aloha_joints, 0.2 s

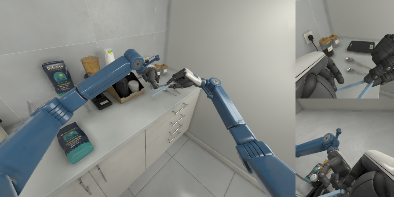R joints 48 25 -23 67 131 -73 -75, 843 -113 194, 8 89 -44, 4 44 90, 0, tips 21 51 177, 23 79 179, 9 64 89, -14 61 79, -31 60 72. L joints 71 26 -58 93 55 -73 63, 846 -33 179, -4 -44 -90, -100 7 1, 25, tips 24 -35 155, 24 -100 157, 9 -62 101, -14 -58 90, -30 -56 82. Torso joints 370. Camera 148 3 588, 80 4 -60, 5 -100 0
[1.238, 0.446, -1.009, 1.623, 0.957, -1.272, 1.099, 0.18, 0.024, -0.035, 0.155, 0.024, -0.100, 0.157, 0.009, -0.062, 0.101, -0.014, -0.058, 0.090, -0.030, -0.056, 0.082, 0.841, 0.435, -0.396, 1.176, 2.286, -1.266, -1.310, 0.00, 0.021, 0.051, 0.177, 0.023, 0.079, 0.179, 0.009, 0.064, 0.089, -0.014, 0.061, 0.079, -0.031, 0.060, 0.072, 0.370]

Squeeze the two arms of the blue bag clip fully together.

[1.232, 0.447, -1.004, 1.621, 0.961, -1.256, 1.087, 0.27, 0.019, -0.025, 0.169, 0.021, -0.107, 0.170, 0.009, -0.062, 0.106, -0.014, -0.058, 0.093, -0.030, -0.056, 0.084, 0.840, 0.435, -0.396, 1.176, 2.286, -1.267, -1.310, 0.00, 0.023, 0.060, 0.174, 0.024, 0.070, 0.176, 0.009, 0.064, 0.089, -0.014, 0.061, 0.080, -0.030, 0.059, 0.072, 0.370]
